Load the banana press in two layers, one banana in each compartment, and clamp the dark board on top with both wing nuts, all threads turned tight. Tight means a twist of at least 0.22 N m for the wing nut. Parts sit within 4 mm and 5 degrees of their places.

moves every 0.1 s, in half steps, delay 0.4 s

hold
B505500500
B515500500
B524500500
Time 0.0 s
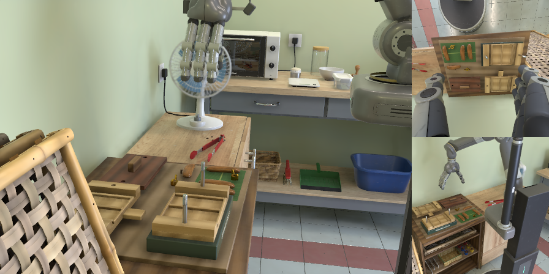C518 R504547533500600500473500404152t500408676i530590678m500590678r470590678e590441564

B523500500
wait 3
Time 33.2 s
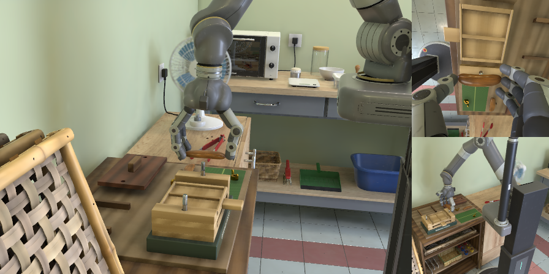C518 R502595519498600501401498516096t500438676i530550678m500557678r470549678e565452548

R490534468
R496520491
R500506500
R501498502499500502500
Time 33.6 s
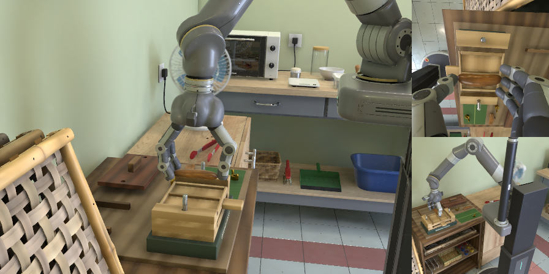C518 R497598494498600501402498519096t500438676i530550678m500557678r470549678e560461534

hold
R500502500
R498518501499500502500
R495530503
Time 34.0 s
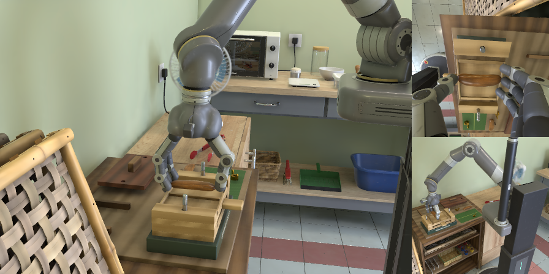C518 R496602492498600501402498519096t500438676i530550678m500557678r470549678e557465531

R498532501
R499526502t500503500m500495500
R500514500t500501500m500498500
R500506500t500499500i500501500m500501500r500501500
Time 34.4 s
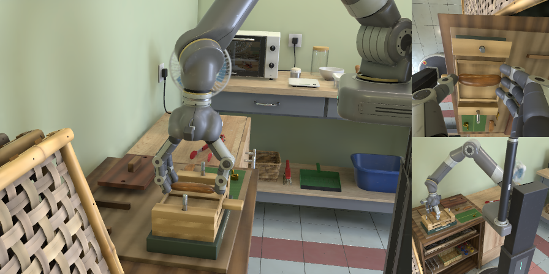C518 R496604492497600500402497519096t500438676i530550678m500557678r470549678e557465530

Rt500498500i500503500m500502500r500503500
Rt500496500i500504500m500503500r500504500
Rt500493500i500512500m500507500r500512500
Rt500492500i500515500m500509500r500516500
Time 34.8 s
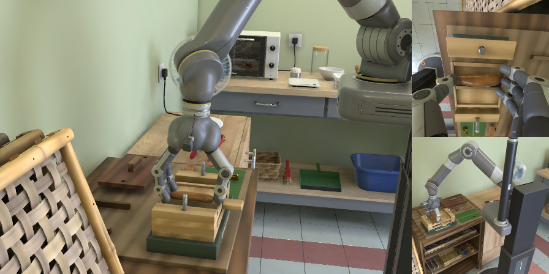C518 R496609492497600500402497519097t500437676i530550678m500558678r470549678e555468529

Rt500496500m500506500
Rt500499500
hold
hold
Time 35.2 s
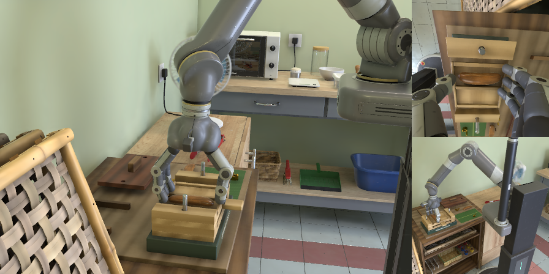C518 R496609492497600500402497519104t500434676i530555678m500561678r470554678e554468529

R500482508500504500500
R500466521500510500500t500499500i500502500m500502500r500502500
R500458552500524500500
R498458585500538500500i500501500
R494464607500548500500
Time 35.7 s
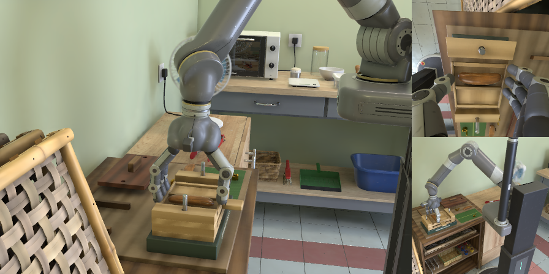C518 R496609492497600500402497519112t500431676i530566678m500566678r470566678e554468529

R496472615501552498500
R497478620501554498500
R495484619501554498500
R495490619500556500500
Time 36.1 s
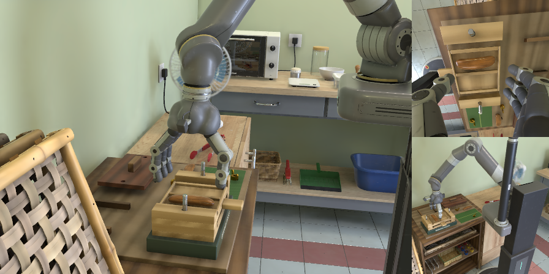C518 R495601503496600501407496536114t500430676i530568678m500568678r470568678e559461535

R497494620500556500500
R497498620501554498500
R494504621501554498500
R494514621500554500500
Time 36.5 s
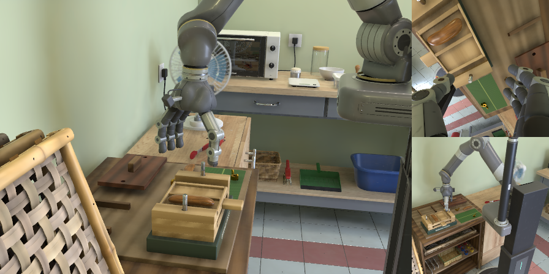C518 R494596529498600502429497570115t500430676i530568678m500568678r470568678e562455544

R495524617502552501500
R497540612502550501500
R496556601500546500500
R497576576500534500500
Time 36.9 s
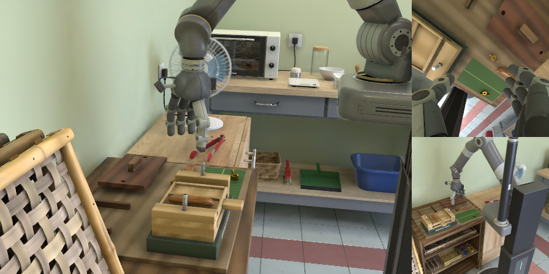C518 R493596555499600502465498594115t500430676i530568678m500568678r470568678e561454552

R499588548502520501500
R500576521502510501500
R501550504
R501524498
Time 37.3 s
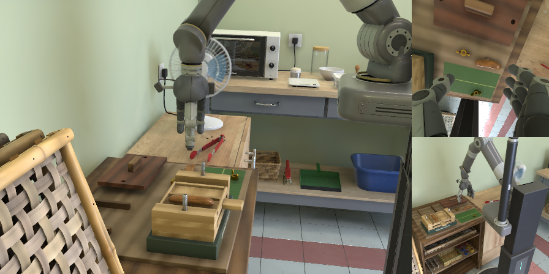C518 R493604580500600502503498600115t500430676i530568678m500568678r470568678e553460560

R500506500
hold
hold
R501512498
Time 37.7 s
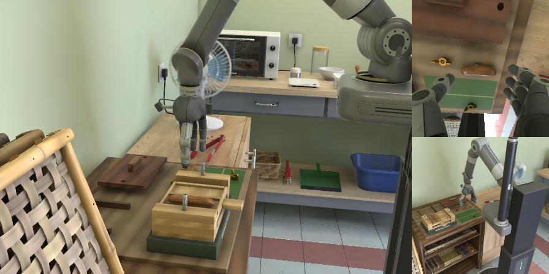C518 R492620587501600502513498599115t500430676i530568678m500568678r470568678e544470563

R501526498
R501536498
R501536498501502502500t500505500i500496500m500497500r500496500
R502530501t500513500i500489500m500489500r500488500
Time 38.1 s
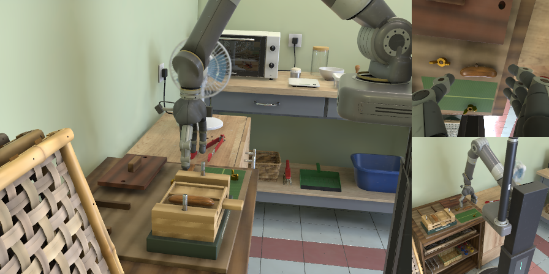C518 R492621587501600502513498599115t500430676i530568678m500568678r470568678e544470563

R500520500t500512500i500488500m500489500
R500510500t500505500i500495500m500490500r500495500
Rt500494500i500495500m500501500r500496500
Rt500500501i500499500m500498500r500498500
